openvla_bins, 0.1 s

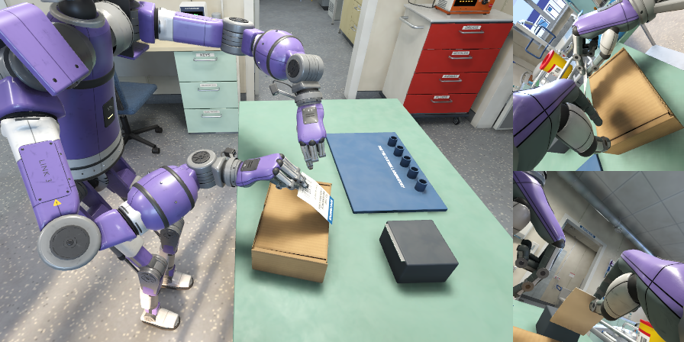R 98 32 660, 84 50 21, 47 -48 -74, 0, tips 15 41 123, 17 52 125, 6 45 63, -10 43 56. L 135 -28 767, 21 75 63, 5 -65 76, 11, tips 15 -29 125, 15 -65 126, 7 -43 74, -10 -40 66. Base. Camera 626, 0 -76 -65

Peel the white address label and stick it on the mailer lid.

126 128 129 128 129 128 0 128 128 128 128 128 128 128 128 128 128 128 128 128 129 128 128 128 128 27 128 128 128 128 128 128 128 128 128 128 128 128 128 128 128
